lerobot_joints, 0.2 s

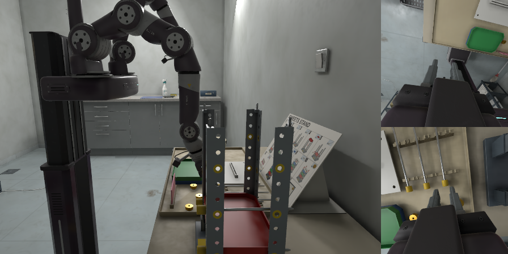R joints 7 64 42 74 -8 -22 1, 461 -228 61, 37 1 -93, 0 -100 0, 26. L joints 28 6 27 115 0 32 -27, 330 331 387, 0 0 -100, 1 -100 0, 34. Torso joints 926. Base. Camera 386 -1042 444, -1 98 -20, 100 0 -1
{"right_j1.pos": 7.5, "right_j2.pos": 64.4, "right_j3.pos": 42.2, "right_j4.pos": 73.6, "right_j5.pos": -8.3, "right_j6.pos": -22.2, "right_j7.pos": 0.7, "right_grip.pos": 28, "left_j1.pos": 27.8, "left_j2.pos": 6.1, "left_j3.pos": 26.5, "left_j4.pos": 115.4, "left_j5.pos": -0.1, "left_j6.pos": 32.1, "left_j7.pos": -27.3, "left_grip.pos": 36, "t1.pos": 926.2, "forward.pos": 0.0, "left.pos": 0.0, "turn_left.pos": 0.0}

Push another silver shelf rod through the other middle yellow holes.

{"right_j1.pos": 7.7, "right_j2.pos": 70.4, "right_j3.pos": 39.8, "right_j4.pos": 68.1, "right_j5.pos": -9.3, "right_j6.pos": -20.4, "right_j7.pos": 1.4, "right_grip.pos": 28, "left_j1.pos": 27.8, "left_j2.pos": 6.1, "left_j3.pos": 26.5, "left_j4.pos": 115.4, "left_j5.pos": -0.1, "left_j6.pos": 32.1, "left_j7.pos": -27.3, "left_grip.pos": 36, "t1.pos": 926.2, "forward.pos": -0.1, "left.pos": 0.0, "turn_left.pos": 0.0}
